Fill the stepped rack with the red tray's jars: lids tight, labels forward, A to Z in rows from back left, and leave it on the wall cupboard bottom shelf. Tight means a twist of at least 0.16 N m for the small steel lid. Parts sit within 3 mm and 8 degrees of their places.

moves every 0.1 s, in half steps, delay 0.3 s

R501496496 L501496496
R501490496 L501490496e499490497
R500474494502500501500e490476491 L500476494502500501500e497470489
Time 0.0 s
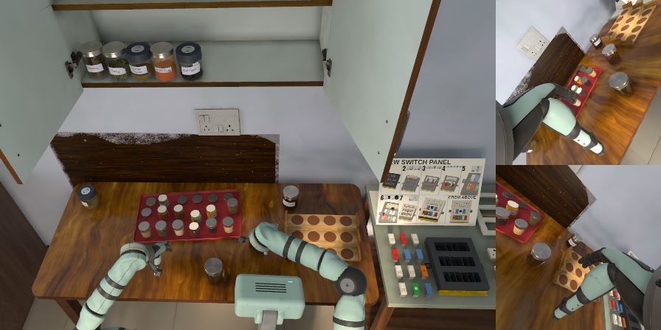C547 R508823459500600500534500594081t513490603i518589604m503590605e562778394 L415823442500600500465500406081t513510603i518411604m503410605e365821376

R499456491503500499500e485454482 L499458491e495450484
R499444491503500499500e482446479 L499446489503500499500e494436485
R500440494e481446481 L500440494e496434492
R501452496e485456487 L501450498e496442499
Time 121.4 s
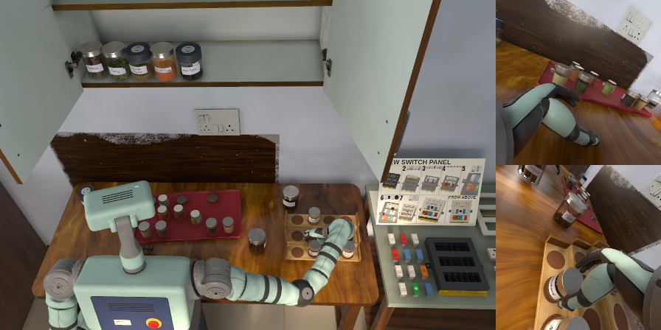C547 R554872487500600500423500564060t513503605i517574605m503575606e531836417 L386882483592534521522500402066t513500605i518421606m503422605e331866380

R453412522500460500500m500499500
R419438541500450500500
R392474553500444500500
R378490557501442503500e485506571
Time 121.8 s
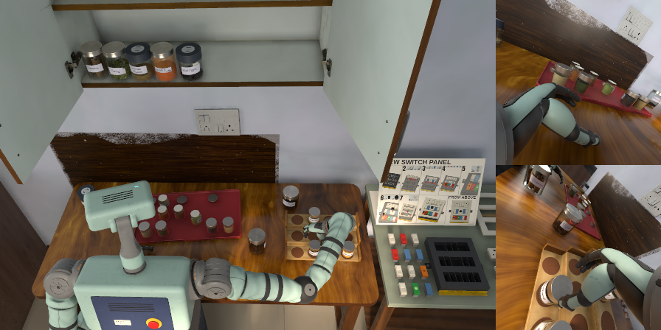C547 R552862488500600500417500556059t513504605i517575605m503575606e534829418 L386882483592534521522500402066t513500605i518421606m503422605e331866380

R375494554501444503500e479512577
R372496548501444503500e474510580
R372496544501444503500e466510584
R369496539502444501500e459508586
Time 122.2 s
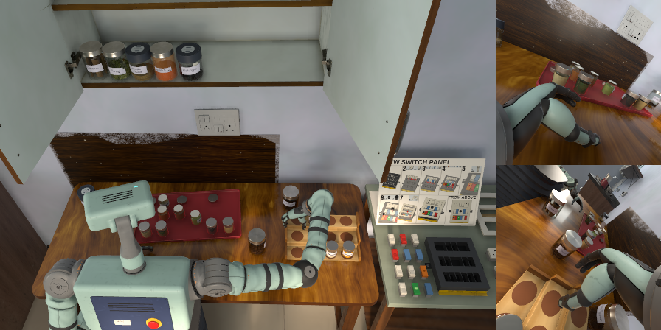C547 R534854497501600500403501524059t513504605i517575605m503574606e534825430 L386882483592534521522500402066t513500605i518421606m503422605e331866380

R366496536502444501500e457498587
R363496531499444502500e452490587
R363496526499444502500e444484587
R365494521502444501500e436482586
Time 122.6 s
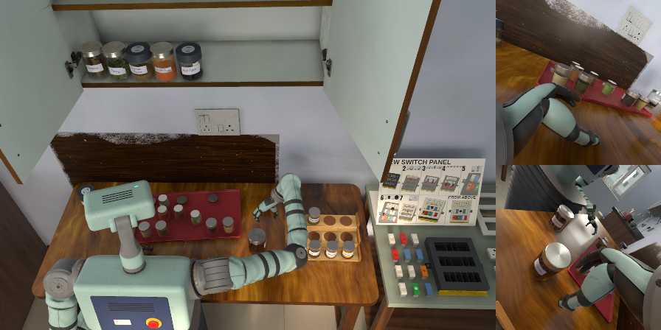C547 R502854509500600500403500476059t513504605i517575605m503574606e527826448 L386882483592534521522500402066t513500605i518421606m503422605e331866380

R365496514502444501500e426484583
R370504512501446503500e420482577
R381510509501450503500e415488567
R419526503501462503500e434502541
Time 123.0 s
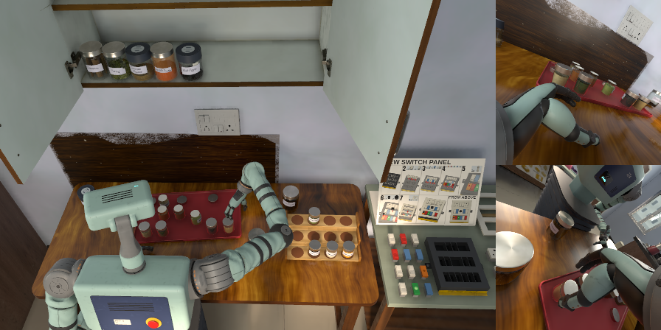C547 R473854515501600499422500437059t513504605i517575605m503574606e515823467 L386882483592534521522500402066t513500605i518421606m503422605e331866380

R460538499502476501500e462510519
R485524499502490501500e483508507
hold
R501498498
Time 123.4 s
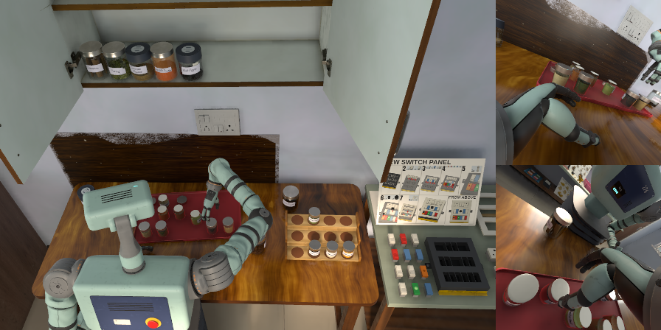C547 R450856517500600499448500414059t513504605i517575605m503574606e499820481 L386882483592534521522500402066t513500605i518421606m503422605e331866380

hold
hold
hold
R501496498
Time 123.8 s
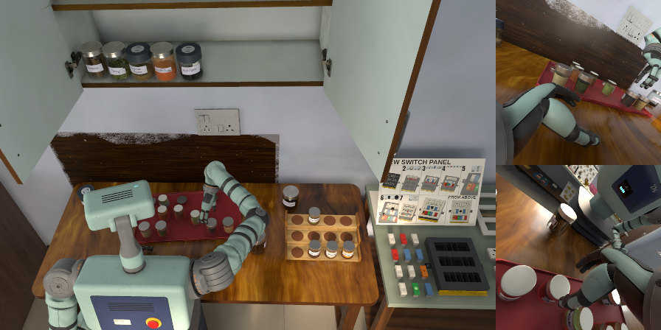C547 R447861518500600500455500411059t513504605i517575605m503574606e497821482 L386882483592534521522500402066t513500605i518421606m503422605e331866380

R503496499
hold
hold
hold
R499512497
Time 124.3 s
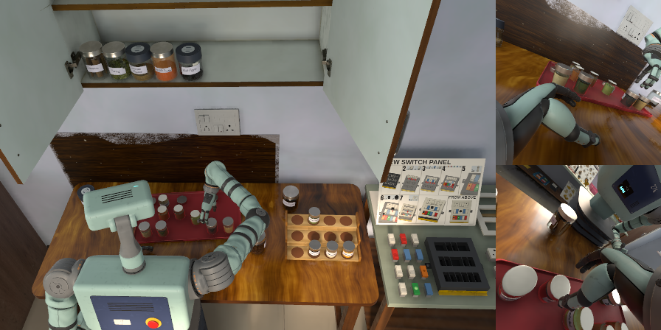C547 R447861518500600500454500411059t513504605i517575605m503574606e497821482 L386882483592534521522500402066t513500605i518421606m503422605e331866380

R499526497t500502500i500497500m500497500
R499534497t500504500i500495500m500495500
R501538496
R501532496t500504500i500495500m500495500
R501524498t500504500i500495500m500495500
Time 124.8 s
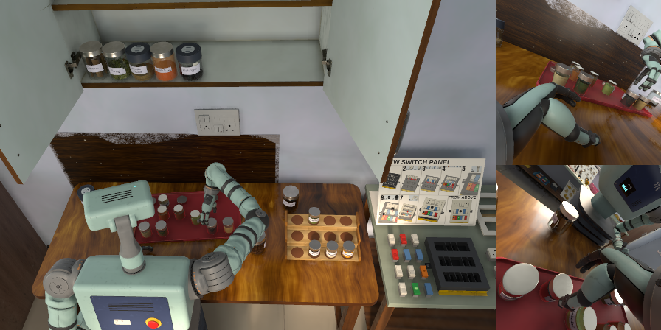C547 R447864518500600500454500411058t513504605i517574605m503574606e496823481 L386882483592534521522500402066t513500605i518421606m503422605e331866380

R499510497t500504500i500495500m500494500
R499500497t500504500i500495500m500494500
Rt500499500i500495500m500497500
Rt500503500i500499500m500499499
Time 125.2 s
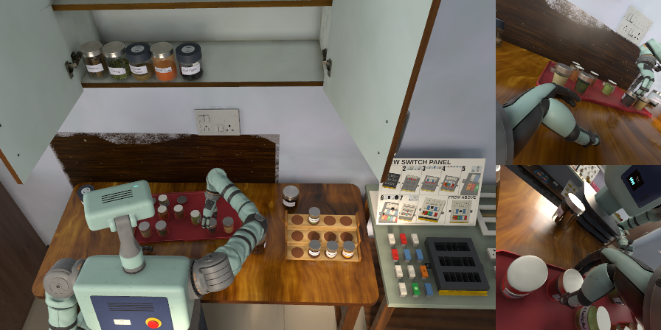C547 R447871517500600500454500411048t513508605i517569605m503568606e495828480 L386882483592534521522500402066t513500605i518421606m503422605e331866380

Rt500509499i500497499m500498498
Rt501514499i500495499m500497499
Ri500494499m500496499
Rt501513498i500492499m501494499
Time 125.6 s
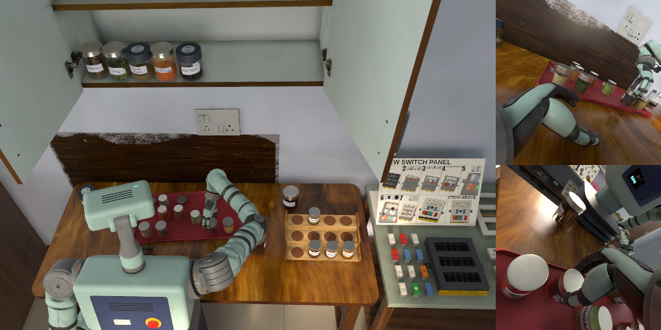C547 R447872517500600500454500411043t513508605i517564605m503564606e495829480 L386882483592534521522500402066t513500605i518421606m503422605e331866380

Ri500491499m501493499
R499494497
R499480497500502500500m500494499
R501458498500508500500
R501430498500530500500
